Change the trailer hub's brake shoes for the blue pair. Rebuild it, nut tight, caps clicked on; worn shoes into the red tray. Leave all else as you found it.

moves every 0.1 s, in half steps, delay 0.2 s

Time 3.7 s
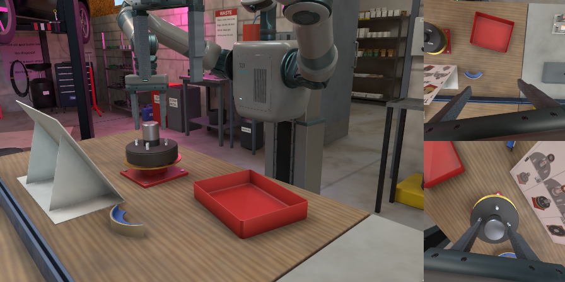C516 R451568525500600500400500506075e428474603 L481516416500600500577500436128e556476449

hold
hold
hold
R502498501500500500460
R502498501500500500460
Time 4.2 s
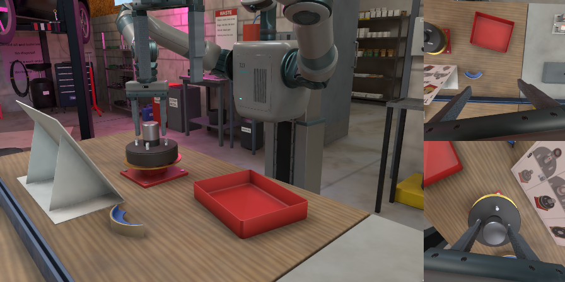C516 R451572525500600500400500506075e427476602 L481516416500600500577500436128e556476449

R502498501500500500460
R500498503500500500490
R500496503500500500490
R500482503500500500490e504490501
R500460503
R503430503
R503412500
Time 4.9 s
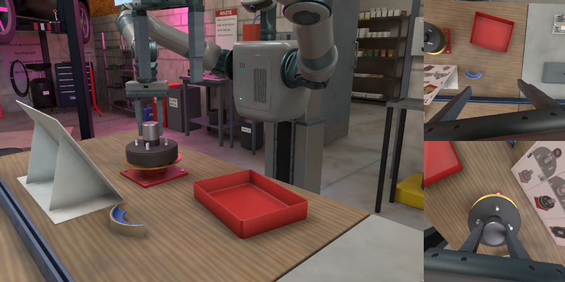C516 R451572525500600500400500507054e427475602 L481516416500600500577500436128e556476449

R509414479
R517428454
R526452425
R531472409e540500411
R532506412e536514410
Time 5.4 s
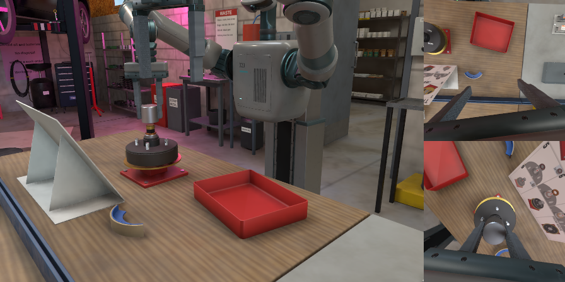C516 R452556522500600500400500507054e431468602 L481515417500600500577500436128e556476449

R530538421
R527570426
R525590422
R526602418
R529604418
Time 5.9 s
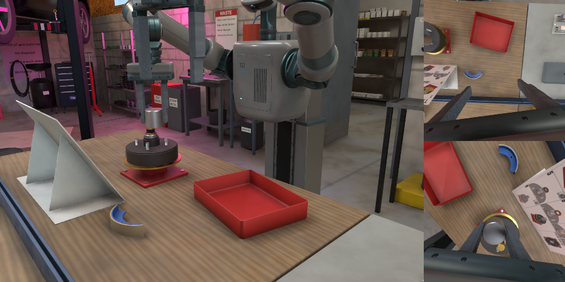C516 R458558503500600501400500506054e439472584 L481516416500600500577500436128e556476449

R526598428
R520592444
R511600468
R505612488e504570467
R501610498
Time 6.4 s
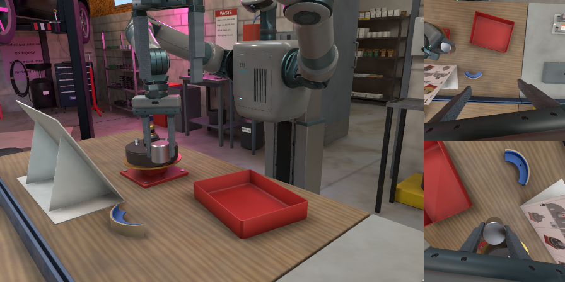C516 R464580487500600501400500506054e445487566 L481516416500600500577500436128e556476449

R500594503
R500566503
R502542504
R502520504
hold
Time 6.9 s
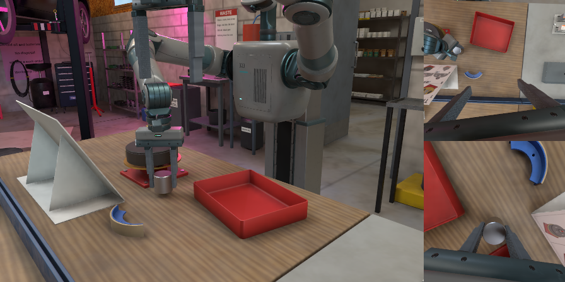C516 R465602485500600501400500507054e445500560 L481516416500600500577500436128e556476449

hold
R500500503
hold
R500502503500500500512
hold
hold
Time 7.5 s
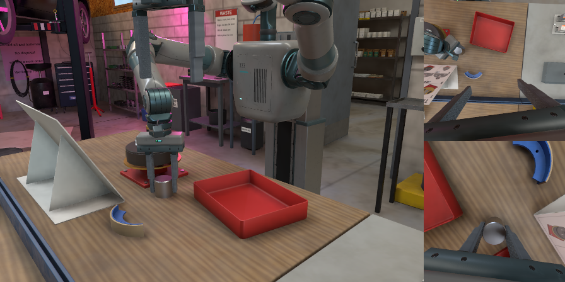C516 R465605485500600500400500507054e445502560 L481516416500600500577500436128e556476449

hold
R500494503
R500480503
R500462503
R500432503
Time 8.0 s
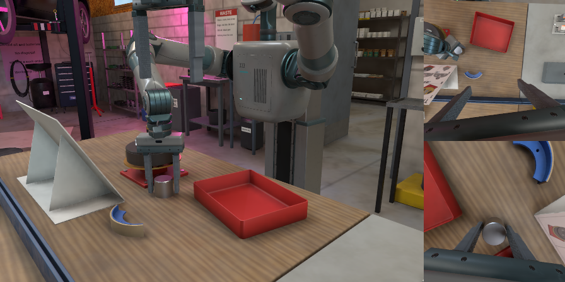C516 R465605485500600501400500507066e445502560 L481516416500600500577500436128e556476449

R500408503
R500392503
R501388506500506500500
R494396523500526500500e503432528
R487406544500550500500
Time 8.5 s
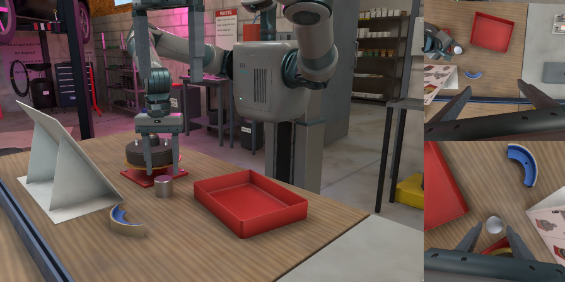C516 R464588485500600500400500507066e445494563 L481516416500600500577500436128e556476449

R482412563500578500500
R478416570500598500500
R478418573500610500500
R478422573500614500500
R478428573501614498500e514418564
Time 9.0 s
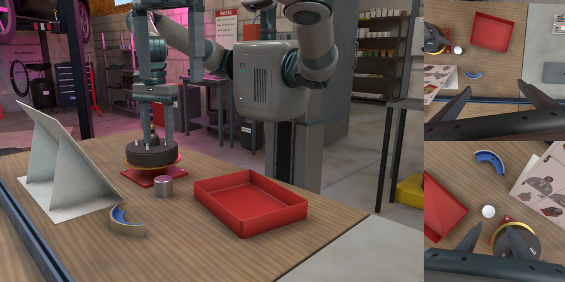C516 R461569495500600500415500553066e444476573 L481516416500600500577500436128e556475449

R478434573501612498500
R475456578501608498500
R474480585500602500500
R472506591500594500500e495466563
R472522591500584500500e470496564
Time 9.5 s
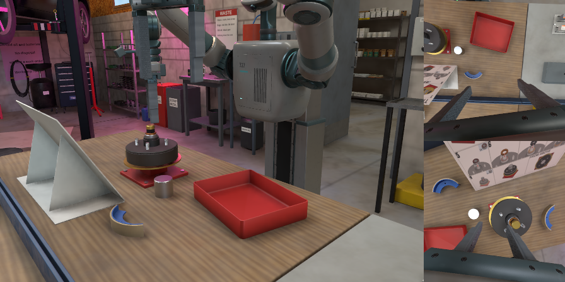C516 R456555510500600500483500599066e447457588 L481516416500600500577500436128e556476449

R478536570501562498500e457522545
R487546544501540498500e462532521
R495542519
R499532507
R502518504
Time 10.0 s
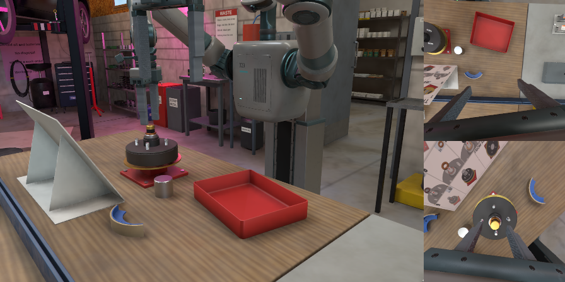C516 R451562525501600500533500594066e442455601 L481516417500600500577500436128e555476449

hold
hold
hold
hold
R500498503500500500460
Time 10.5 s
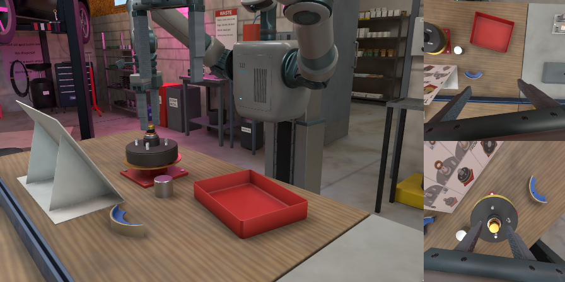C516 R451565525500600500534500594066e441457600 L481516416500600500577500436128e556476449

R500498503500500500460
R500498503500500500460
R502498504500500500473
hold
hold
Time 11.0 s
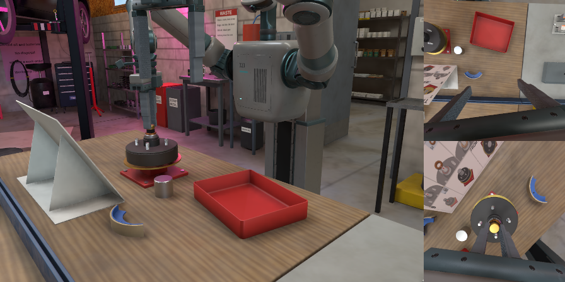C516 R451565525500600500534500594027e441457600 L481516416500600500577500436128e556476449

R502496504
R502480504
R498462506
R483446517
R465448533
R442458551e462516567
R429472563e452528577
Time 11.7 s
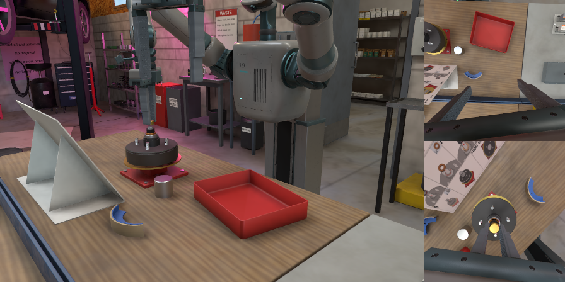C516 R450561526500600500534500594027e441455602 L481516416500600500577500436128e556476449

R430500562e454536565
R440528554e452546551
R445560551e447564539
R444582552e437586541
R440596554e437596544
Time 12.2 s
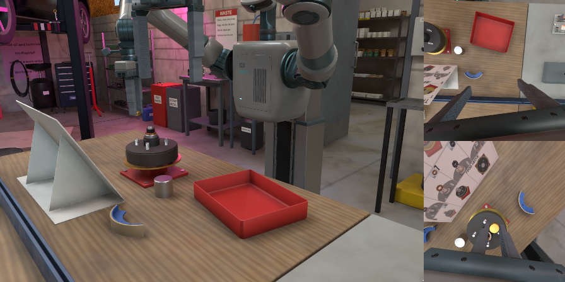C516 R437557537501600500534500594027e433459617 L481516417500600500577500436128e555476449

R437602554e444594542
R444608549e447600539
R453614544e456596528
R462618536e463592516
R471616528e467598512
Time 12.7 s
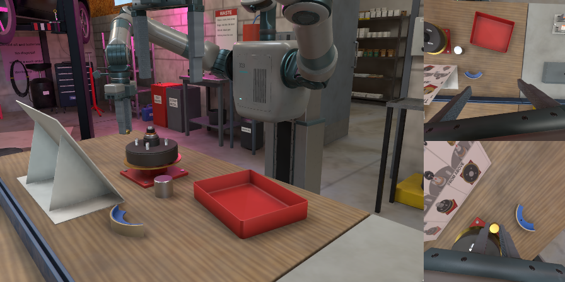C516 R423577548501600500534500594027e421478627 L481516417500600500577500436128e556476449

R482602516e473588504
R492584509
R497558503
R502538501
R503520500499500502500
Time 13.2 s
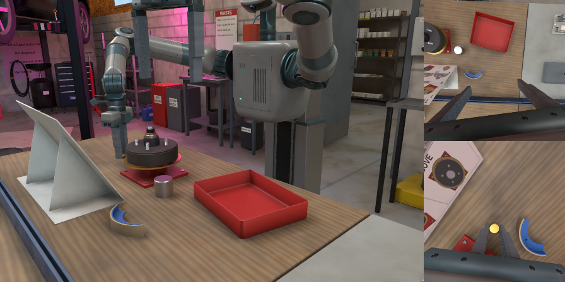C516 R417601553501600500534499594027e414497630 L481516417500600500577500436128e556476449

hold
R502500501
hold
hold
R502500501500500500521
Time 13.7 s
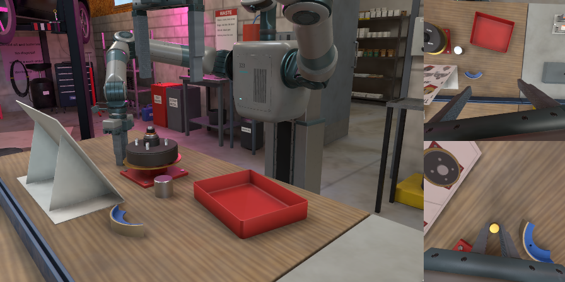C516 R417606553500600500534500594027e413500629 L481516417500600500577500436128e556476449

hold
hold
hold
R502488501
R502472501
R503444500
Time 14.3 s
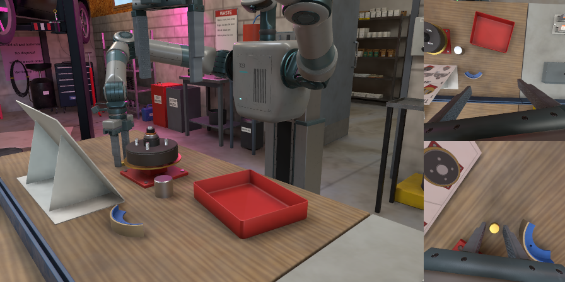C516 R417607553500600500534500594048e413500629 L481516417500600500577500436128e556476449

R507416498
R515394492
R524378484
R539376472e522432482
R550380461
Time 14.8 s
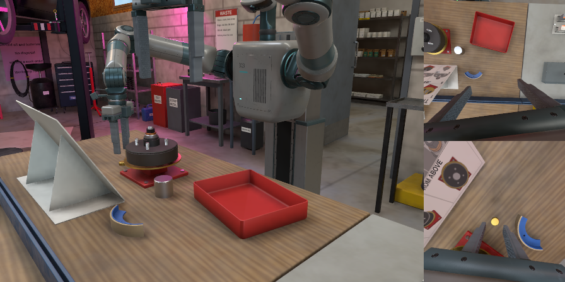C516 R419592552500600500534500594048e415494631 L481516417500600500577500436128e556476449

R561388452
R565392447500502500500
R563398449
R560408453
R560432453
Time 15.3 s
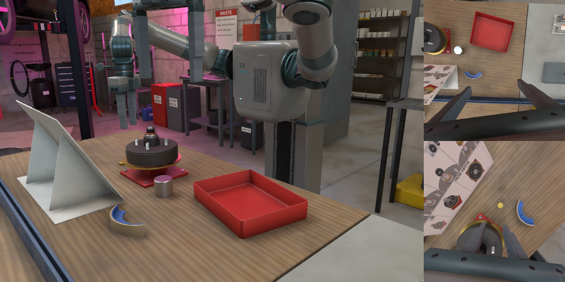C516 R430567542500600500534501594048e420479626 L481516416500600500577500436128e556476449

R566464448
R574498442e525486422
R574524439
R562540450
R540552471
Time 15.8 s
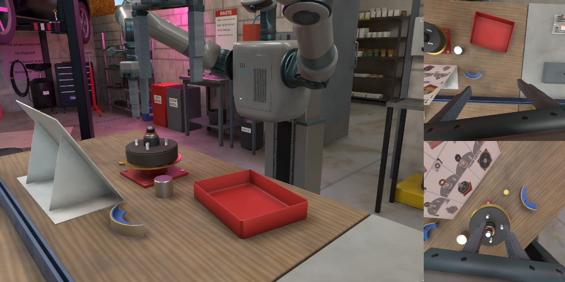C516 R444557531500600500535500594048e426471614 L481516417500600500577500436128e556476449

R519554490
R506544499
R500528503
R500512503
hold
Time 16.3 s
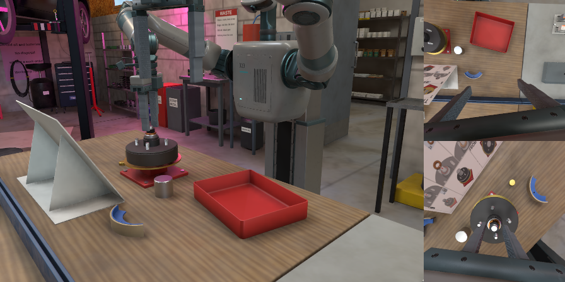C516 R451567525500600500535500594048e428474603 L481516416500600500577500436128e555476449

R500500503
hold
hold
R500498503500500500460
R500498503500500500460
R500498503500500500467
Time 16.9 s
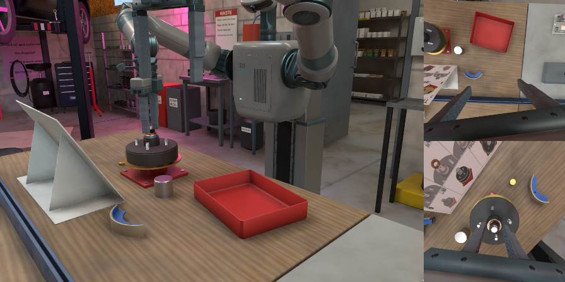C516 R451568525500600500535500594048e428475603 L481516416500600500577500436128e556476449

hold
R500498503500474500500
R500498503500428500500
R500498503500386500500
R500498503500362500500e480540499
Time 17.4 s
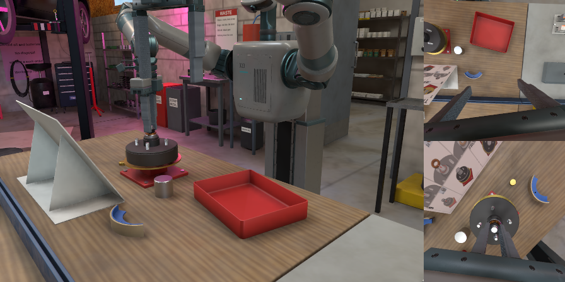C516 R451568525500600500532500595026e427475603 L481516416500600500577500436128e556476449

R500498503500356500500
R500498503500356500500
R500498503500356500500
R500498503500356500500e487538497
R500498503502356501500
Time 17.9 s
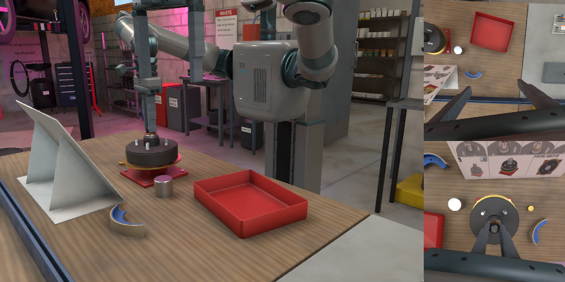C516 R451568525500600500441500581026e423483604 L481516416500600500577500436128e556476449

R500498503502356501500
R500498503500356500500
R500498503500356500500e491532495
R500498503500356500500
R500498503500356500500
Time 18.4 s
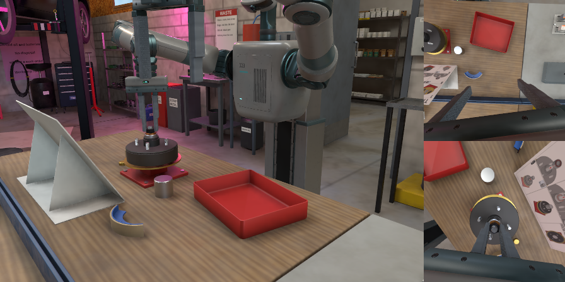C516 R451568525500600500401500486026e420491604 L481516416500600500577500436128e556476449

R500498503500356500500
R500498503500356500500e495526493
R500498503499354502500
R500498503499354502500
R500498503500356500500
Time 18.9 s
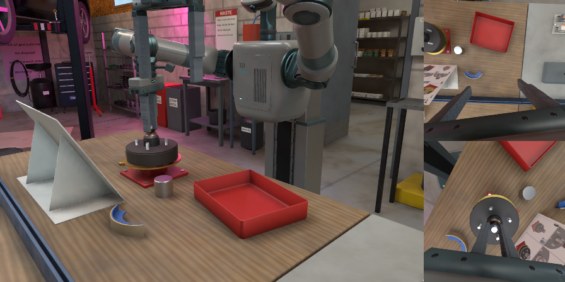C516 R451568525500600500466500406026e419497604 L481516416500600500577500436128e556476449

R500498503500356500500e497524495
R500498503500356500500
R500498503499356502500
R500498503500382500500
R500498503500428500500
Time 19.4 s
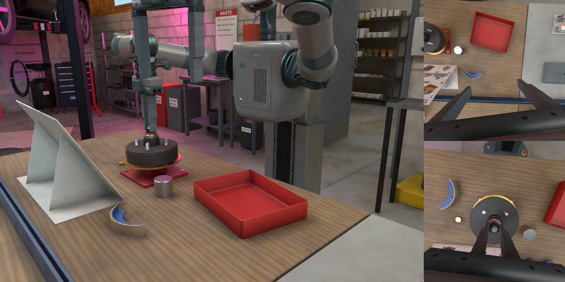C516 R451568525500600500567500426026e418502603 L481516416500600500577500436128e556476449

hold
hold
R500498503500498500500
hold
hold
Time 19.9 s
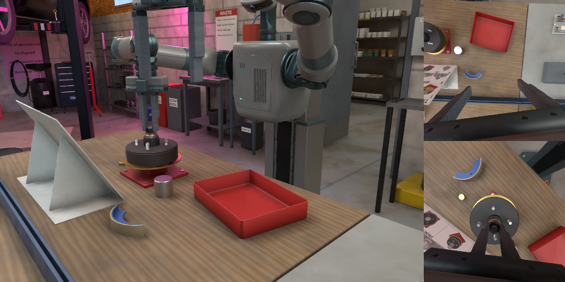C516 R451568525500600500595500470026e417505603 L481516416500600500577500436128e556476449

hold
R500498503500500500514
hold
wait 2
R502498501499524502500
R500498503499568502500e503486500
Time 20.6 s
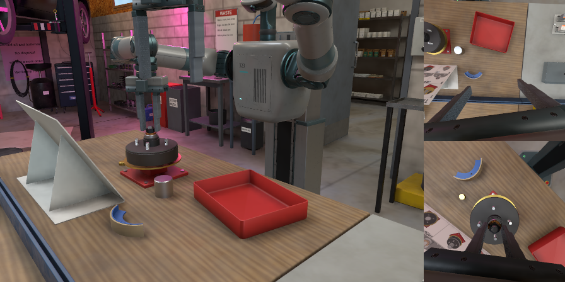C516 R451568525500600500596500471040e417505603 L481516416500600500577500436128e556476449

R500498503500610500500
R500498503500634500500
R500498503498642499500
R502498501497644500500e504478501
R500498503500646500500
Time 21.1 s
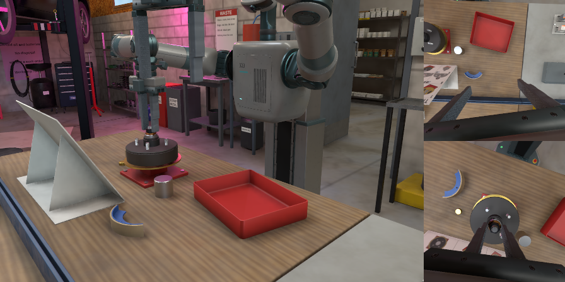C516 R450568525500600500568500426040e418502603 L481516416500600500577500436128e556476449

R500498503500646500500
R500498503500646500500e506478499
R502498504497646500500
R502498504497644500500e508472499
R500498503497644500500
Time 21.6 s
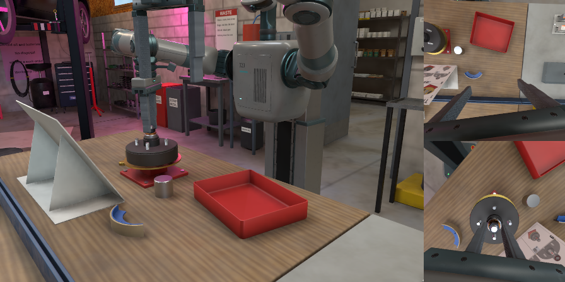C516 R450568525500600501466500406040e419497604 L481516416500600500577500436128e556476449

R502498501498644499500
R502498501498646499500e510472498
R500498503500646500500
R500498503500646500500
R500498503500644500500
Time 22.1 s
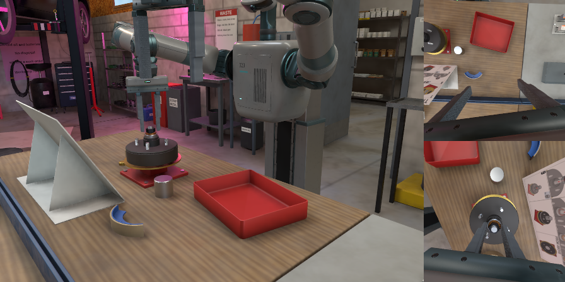C516 R451568525500600500401500487040e420490604 L481516416500600500577500436128e556476449

R502498501499644502500e514468496
R500498503499644502500
R500496503499646502500
R502498504498646499500e519462495
R502498504498646499500
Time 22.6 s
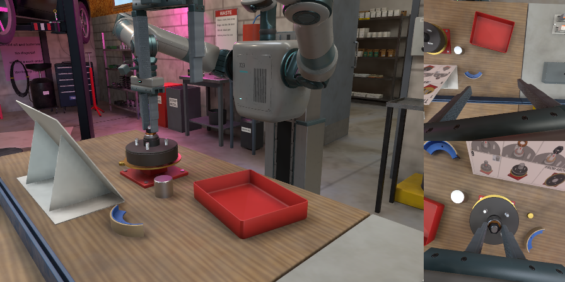C516 R451568525500600500442500582040e423483604 L481516416500600500577500436128e556476449

R500498503498644499500
R500498503500644500500
R500498503500624500500
R500498503500578500500
hold
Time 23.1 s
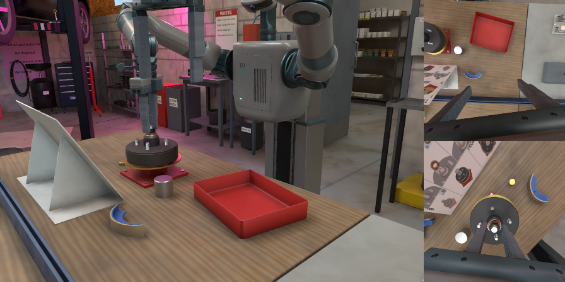C516 R451568525500600500546500589040e428474603 L481516416500600500577500436128e556476449

hold
hold
hold
R502498501500500500460
hold
hold
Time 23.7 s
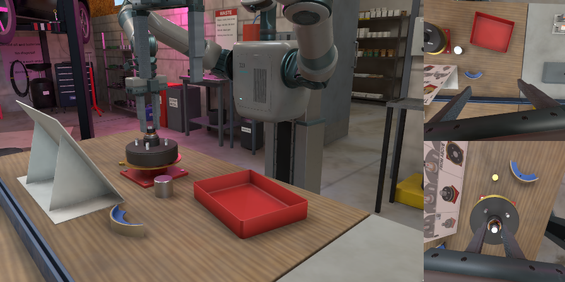C516 R451568525500600500573500568040e430471603 L481516416500600500577500436128e556476449

hold
R500498503499478502500
R500498503499432502500
R502496501500388500500
R502496501500364500500e477542502
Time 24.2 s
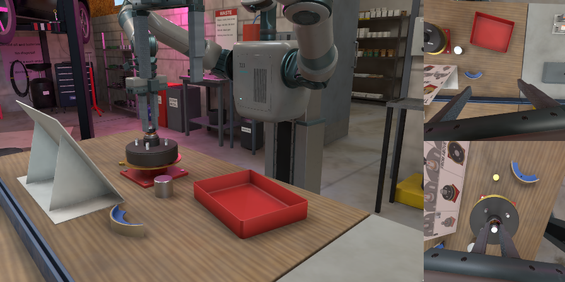C516 R451568525500600500568500573026e430471603 L481516416500600500577500436128e556476449

R502496501500358500500
R502496501500356500500
R502496501500354500500
R500496503500354500500e482540500
R500496503500354500500
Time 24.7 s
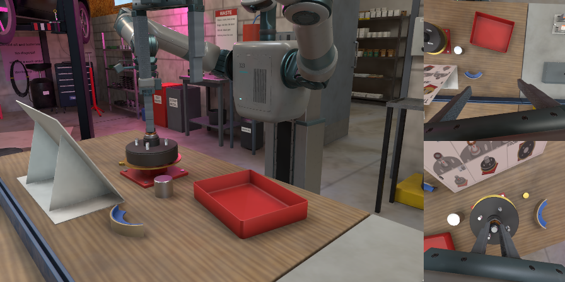C516 R451568525500600500475500597026e425479604 L481516416500600500577500436128e556476449

R500496503500356500500
R500496503500356500500
R500496503500356500500e488534498
R500496503500354500500
R500496503500354500500
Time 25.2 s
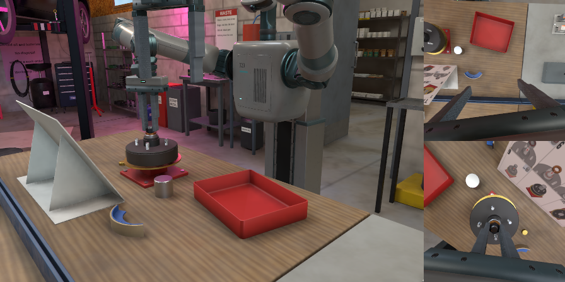C516 R451568525500600500403500522026e421488604 L481516416500600500577500436128e556476449

R500496503500354500500
R500496503500354500500e493530496
R500496503500356500500
R500498503500356500500
R500498503500356500500e495526493
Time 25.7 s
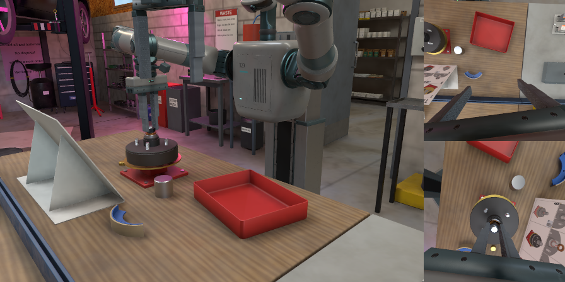C516 R451568525500600500436500424026e419495604 L481516416500600500577500436128e556476449

R500498503500354500500
R500498503500354500500
R500498503500354500500
R500498503499356502500e498522493
R500498503499358502500
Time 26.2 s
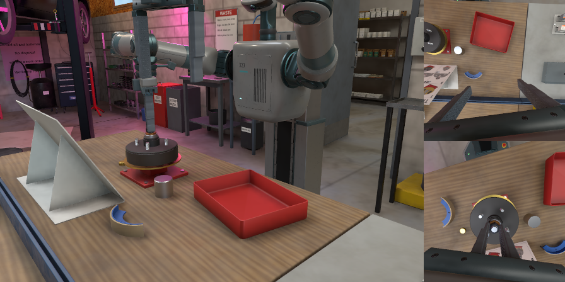C516 R451568525500600500538500407026e418500604 L481516416500600500577500436128e556476449

R500498503499378502500
R500498503500420500500
hold
hold
hold
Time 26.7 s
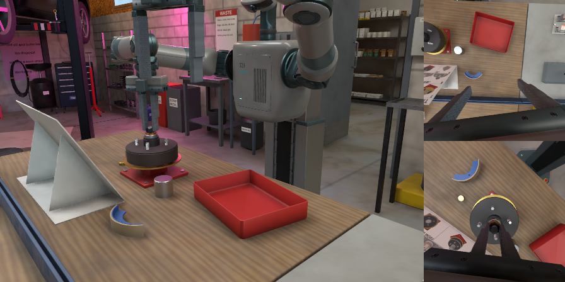C516 R451568525500600500595500469026e417504603 L481516416500600500577500436128e556476449

hold
R502498501499500502514
hold
hold
R500498503
R500498503500518500500
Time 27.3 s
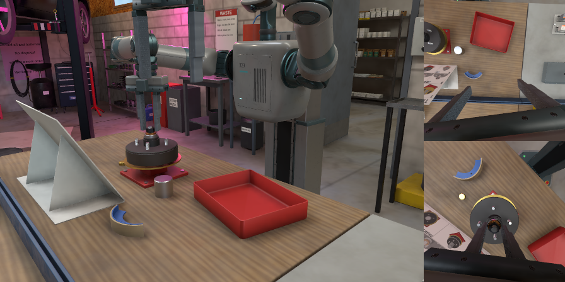C516 R451568525500600500596500471040e417504603 L481516416500600500577500436128e556476449

R500498503500560500500
R500498503500602500500e504484498
R500498503500630500500
R500498503500640500500
R500498503498644499500
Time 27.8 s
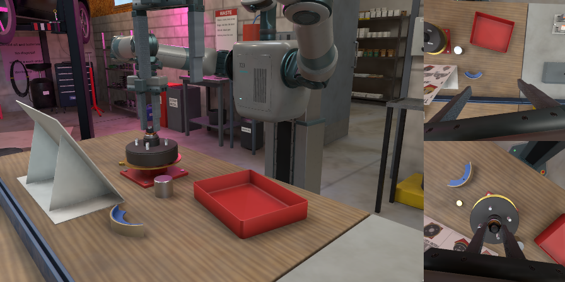C516 R451568525500600500584500445040e417503603 L481516416500600500577500436128e556476449

R500498503498646499500e506476499
R502498504498646499500
R503496503500646500500
R503498503500644500500
R502498501499644502500e507476498
